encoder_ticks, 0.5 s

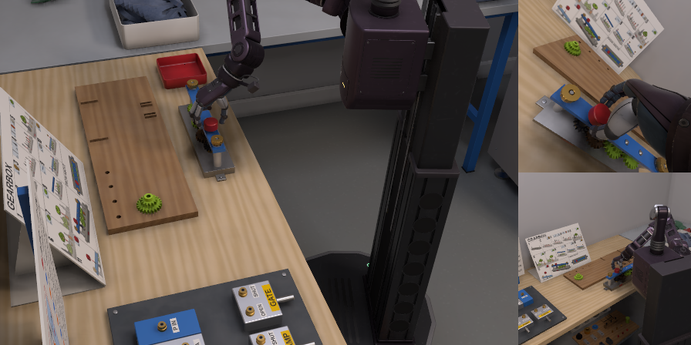R joints 107 27 -126 128 -139 61 -76, 438 -19 111, 0 -1 -100, 96 29 0, 43, tips 13 12 104, 20 67 105, 5 67 105, -8 34 55, -18 33 50. Torso joints 701. Base. Camera 362 1374 1131, -3 -76 -65, -100 1 3
3261,2351,612,3501,471,2738,1180,43,13,12,104,20,67,105,5,67,105,-8,34,55,-18,33,50,701,0,0,2048

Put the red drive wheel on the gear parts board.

3255,2351,610,3498,464,2738,1182,29,13,15,104,20,62,105,5,56,105,-9,34,56,-17,33,50,701,0,0,2048
